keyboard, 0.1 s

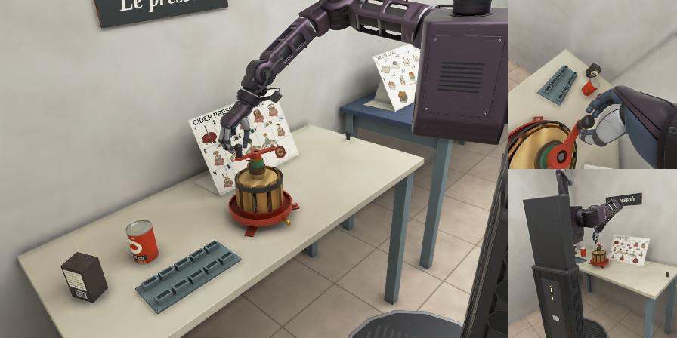R -77 435 961, 1 100 -1, -85 0 -52, 29, tips 12 19 105, 20 60 105, 5 60 105, -9 34 54, -18 32 48. Base. Camera 670, -4 47 88, 100 8 0

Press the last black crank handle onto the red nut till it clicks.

> r4 w1
